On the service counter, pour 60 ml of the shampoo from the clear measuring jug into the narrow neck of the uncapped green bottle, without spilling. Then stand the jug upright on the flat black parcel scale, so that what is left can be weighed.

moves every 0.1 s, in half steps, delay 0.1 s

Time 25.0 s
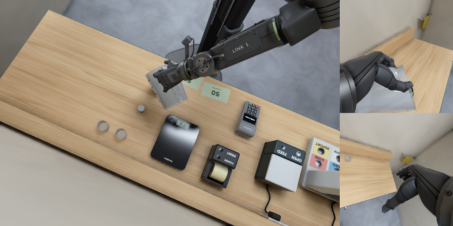C575 R461610407500600500407500462081t513490603i518589604m503590605r489590602l476588586e492560492 L500671331471581551579490561017t527496603i518465568m504469558r492470554l473452573e584582333

hold
hold
hold
hold
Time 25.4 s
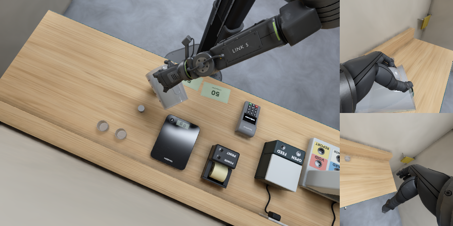C575 R461610407500600500407500462081t513490603i518589604m503590605r489590602l476588586e492560492 L500671331471581551579490561016t527496603i518465568m504469558r492470554l473452573e584582333

hold
hold
hold
hold
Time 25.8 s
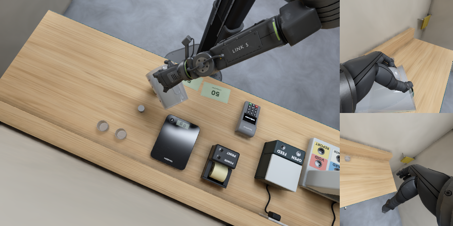C575 R461610407500600500407500462081t513490603i518589604m503590605r489590602l476588586e492560492 L500671331471581551579490561017t527496603i518465568m504469558r492470554l473452573e584582333

hold
hold
hold
hold
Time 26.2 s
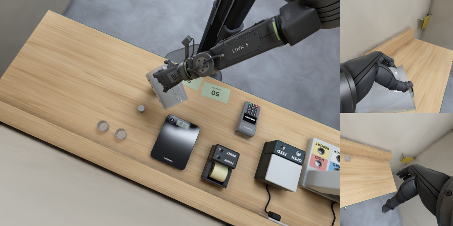C575 R461610407500600500407500462081t513490603i518589604m503590605r489590602l476588586e492560492 L500671331471581551579490561017t527496603i518465568m504469558r492470553l473452573e584582333

hold
hold
hold
hold
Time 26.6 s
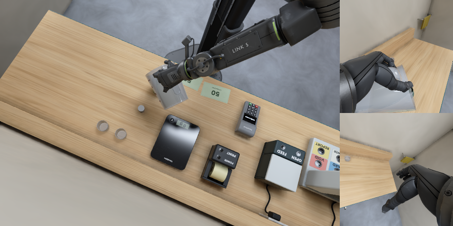C575 R461610407500600500407500462081t513490603i518589604m503590605r489590602l476588586e492560492 L500671331471581551579490561016t527496603i518465568m504469558r492470554l473452573e584582333

hold
hold
hold
hold
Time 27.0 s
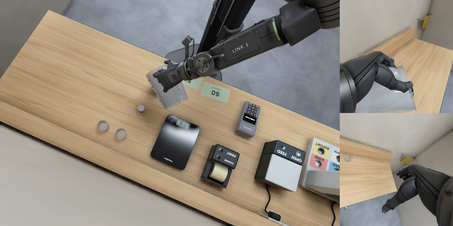C575 R461610407500600500407500462081t513490603i518589604m503590605r489590602l476588586e492560492 L500671331471581551579490561017t527496603i518465568m504469558r492470554l473452573e584582333

hold
hold
hold
hold
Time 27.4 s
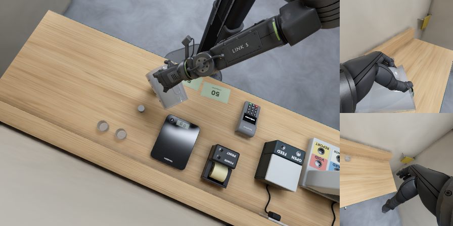C575 R461610407500600500407500462081t513490603i518589604m503590605r489590602l476588586e492560492 L500671331471581551579490561017t527496603i518465568m504469558r492470553l473452573e584582333

hold
hold
hold
hold
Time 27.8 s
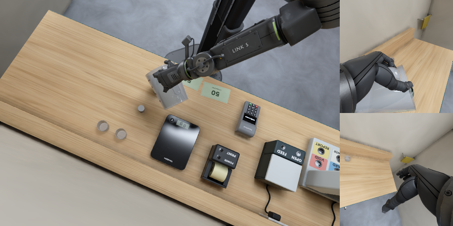C575 R461610407500600500407500462081t513490603i518589604m503590605r489590602l476588586e492560492 L500671331471581551579490561016t527496604i518465568m504469558r492470554l473452573e584582333

hold
hold
hold
hold
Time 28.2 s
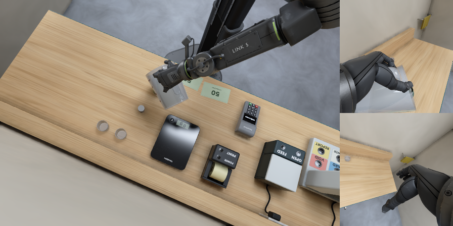C575 R461610407500600500407500462081t513490603i518589604m503590605r489590602l476588586e492560492 L500671331471581551579490561016t527496603i518465568m504469558r492470553l473452573e584582333

hold
hold
hold
hold
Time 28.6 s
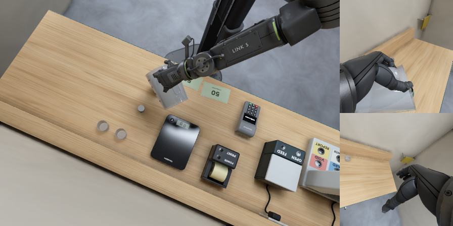C575 R461610407500600500407500462081t513490603i518589604m503590605r489590602l476588586e492560492 L500671331471581551579490561017t527496603i518465568m504469558r492470553l473452573e584582333

L500496506497500497500
L499494510493500496500
L498492511491500495500
L498492511491500495500
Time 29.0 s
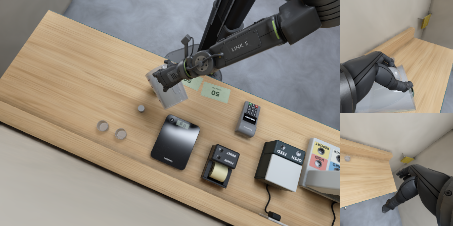C575 R461610407500600500407500462081t513490603i518589604m503590605r489590602l476588586e492560492 L499671332472582549579490561016t527496604i518465568m504469558r492470553l473452573e583581334

L499494510494500497500
hold
hold
hold
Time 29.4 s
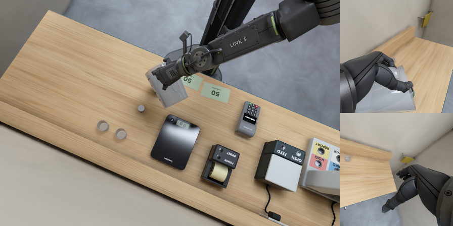C575 R461610407500600500407500462081t513490603i518589604m503590605r489590602l476588586e492560492 L499670333473584547579491561016t527496603i518465568m504469558r492470553l473452573e583580334

hold
hold
hold
hold
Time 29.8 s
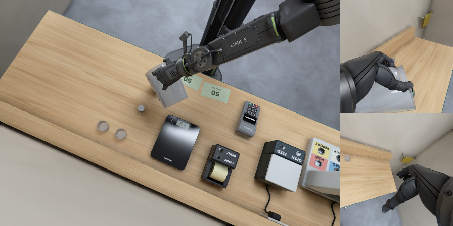C575 R461610407500600500407500462081t513490603i518589604m503590605r489590602l476588586e492560492 L499670333473584547579491561017t527496603i518465568m504469558r492470553l473452573e583581334

hold
hold
hold
hold
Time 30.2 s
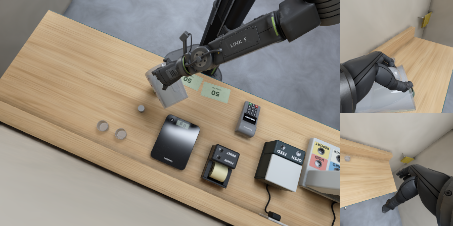C575 R461610407500600500407500462081t513490603i518589604m503590605r489590602l476588586e492560492 L499670333473584547579491561016t527496604i518465568m504469558r492470553l473452573e583581334

hold
hold
hold
hold
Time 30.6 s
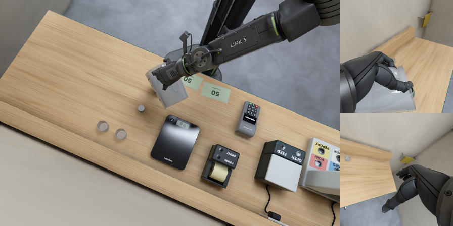C575 R461610407500600500407500462081t513490603i518589604m503590605r489590602l476588586e492560492 L499670333473584547579491561016t527496603i518465568m504469558r492470553l473452573e583581334

hold
hold
hold
hold
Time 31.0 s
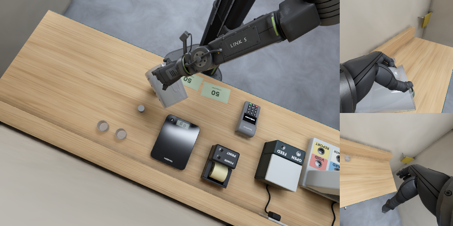C575 R461610407500600500407500462081t513490603i518589604m503590605r489590602l476588586e492560492 L499670333473584547579491561017t527496603i518465568m504469558r492470553l473452573e583581334

hold
hold
hold
hold
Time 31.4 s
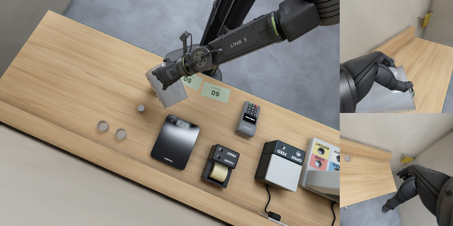C575 R461610407500600500407500462081t513490603i518589604m503590605r489590602l476588586e492560492 L499670333473584547579491561016t527496604i518465568m504469558r492470553l473452573e583581334

hold
hold
hold
hold
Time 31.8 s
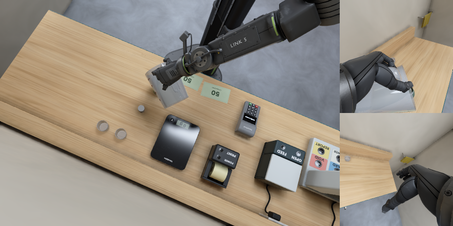C575 R461610407500600500407500462081t513490603i518589604m503590605r489590602l476588586e492560492 L499670333473584547579491561016t527496603i518465568m504469558r492470553l473452573e583581334

hold
hold
hold
hold
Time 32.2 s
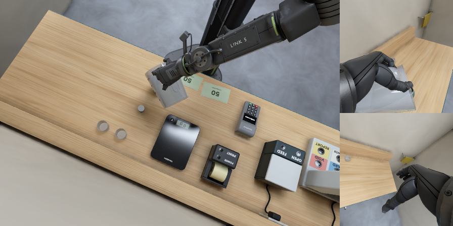C575 R461610407500600500407500462081t513490603i518589604m503590605r489590602l476588586e492560492 L499670333473584547579491561017t527496603i518465568m504469558r492470553l473452573e583581334

L507500493507500504500
L512506484517500508500
L516512474526500513500
L519516468532500516500
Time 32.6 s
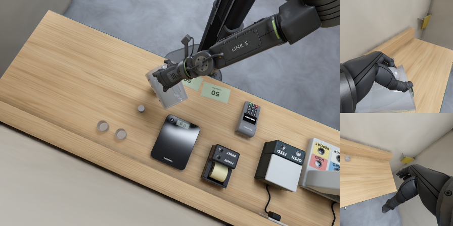C575 R461610407500600500407500462081t513490603i518589604m503590605r489590602l476588586e492560492 L500671331470579554579489560016t527496604i518465568m504469557r492470553l473452573e583582333

L520520467533500517500
L520520467533500517500m502498496r500499494
L520518472532500516500r499500493
L518516478527500515500m503499495
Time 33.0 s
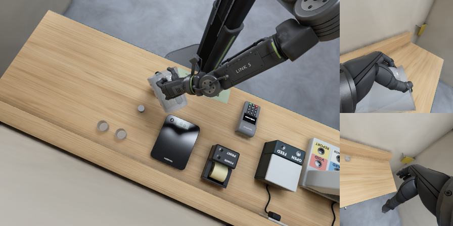C575 R461610407500600500407500462081t513490603i518589604m503590605r489590602l476588586e492560492 L502674326464565566580486558017t527496603i518465568m504468558r492470554l473452573e584588330

L514512483523500511500m503499494
L510510487519500509500m502500493
L507504493513500507500m501500492r501499493
L506502497509498505500
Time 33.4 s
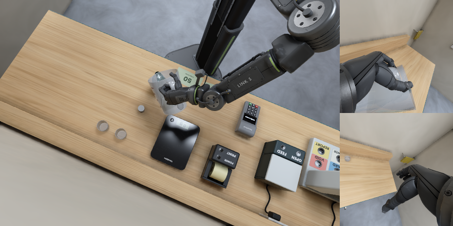C575 R461610407500600500407500462081t513490603i518589604m503590605r489590602l476588586e492560493 L504676322459552575582484555017t527496603i518465568m506468558r491470553l473452573e584596326

L504498498
L504500498504498501500
L501508487506494503500
L499520472509490505500
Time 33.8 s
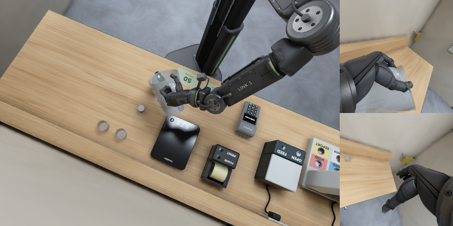C575 R461610407500600500407500462081t513490603i518589604m503590605r489590602l476588586e492560493 L505677321457549576581483556017t527496604i518465568m506468558r491470553l473452573e585598326

L503528450516480509500
L509530437520470514500
L518526432525464518500
L523524431523460519500
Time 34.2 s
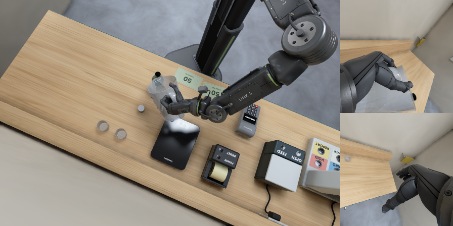C575 R461610407500600500407500462081t513490603i518589604m503590605r489590602l476588586e492560492 L505681313446539575575482563017t527496603i518465568m506468558r492470553l473452573e587605323

L525520436523460522500
L526518440522460521500
L529518443520460522500
L531520444519460523500
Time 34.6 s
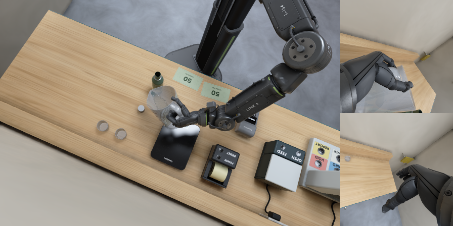C575 R461610407500600500407500462081t513490603i518589604m503590605r489590602l476588586e492560493 L508684301427522565562481576017t527496603i518465568m506468558r492470553l473452573e594617323

L532520448518460525500
L534520452516460526500
L535520454515460528500
L535520456514460526500
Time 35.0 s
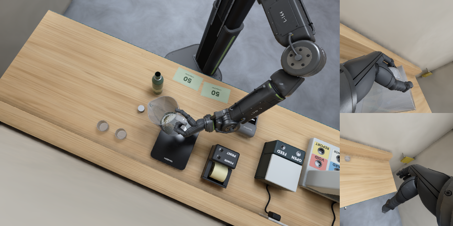C575 R461610407500600500407500462081t513490603i518589604m503590605r489590602l476588586e492560493 L513688291412504547546480587017t527496604i518465568m506468558r492470553l473452573e598627324

L537522461511460527500
L536522465511458527500e523570519
L536524468508458527500
L534524469507456528500
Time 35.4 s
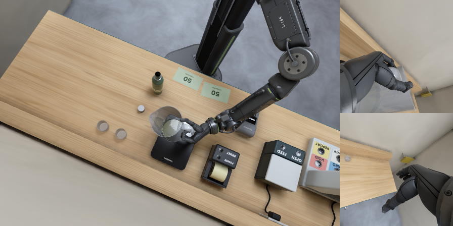C575 R461610407500600500407500462081t513490603i518589604m503590605r489590602l476588586e492560493 L518691283404487526528480594017t527496603i518465568m506468558r492470553l473452573e601636326

L535526472504456525500
L532526475502456527500
L532528478501456523500
L532530481499454521500
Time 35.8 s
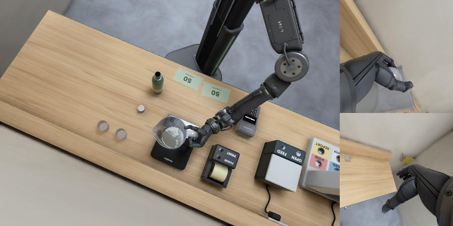C575 R461610407500600500407500462081t513490603i518589604m503590605r489590602l476588586e492560493 L524695277404473501507481598017t527496603i518465568m506468558r492470553l473452573e605649331

L531534485499452516500
L531540491500454511500
L530546503500462506500
L529548516500474503500
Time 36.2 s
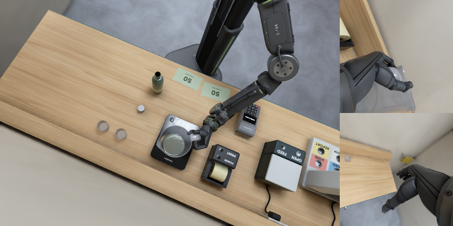C575 R461610407500600500407500462081t513490603i518589604m503590605r489590602l476588586e492560493 L529702273409465477482481597017t527496604i518465568m506468558r492470553l473452573e605662338

L525542523
L516528524
L509514517
L505504510500500503500
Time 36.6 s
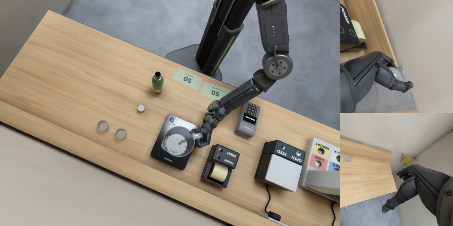C575 R461610407500600500407500462081t513490603i518589604m503590605r489590602l476588586e492560492 L533709276412465469474481595017t527496603i518465568m506468558r492470553l473452573e605669343

hold
hold
hold
hold
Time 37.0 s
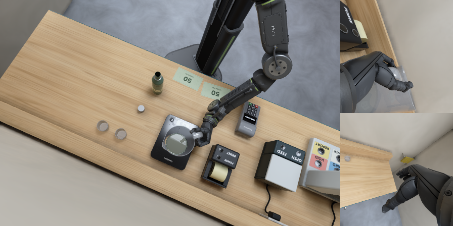C575 R461610407500600500407500462081t513490603i518589604m503590605r489590602l476588586e492560492 L533709276412464469475481595017t527496603i518465568m506468558r492470553l473452573e605670343

hold
hold
hold
hold
